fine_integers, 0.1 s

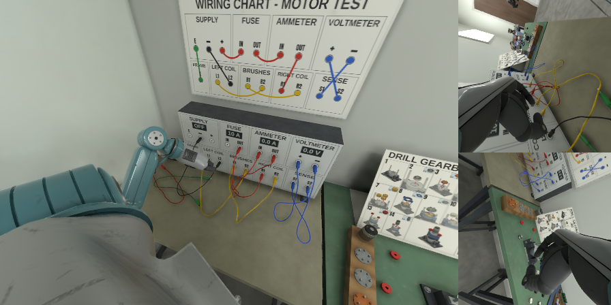R 376 -371 162, 30 -26 -92, 66 75 0, 11, tips 18 28 106, 17 66 108, 6 43 74. L 350 452 172, 47 25 -85, -47 89 1, 12, tips 17 -28 106, 17 -66 108, 6 -43 74. Base. Head 46 40. Camera 98 61 633, 53 55 -65, 72 -70 0
37632,-37096,16247,9657,25812,-1937,1115,1791,2820,10644,1738,6567,10777,635,4302,7363,34964,45166,17198,-6184,25166,1884,1174,1704,-2784,10632,1740,-6569,10760,629,-4348,7405,0,0,0,7978,7014

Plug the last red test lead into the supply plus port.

37587,-37109,16260,9657,25808,-1933,1131,1838,2832,10673,1738,6569,10714,634,4329,7348,30850,45881,16399,-7008,24981,2117,1190,1710,-2746,10597,1719,-6537,10755,608,-4352,7390,-1,4,-2,7971,7021
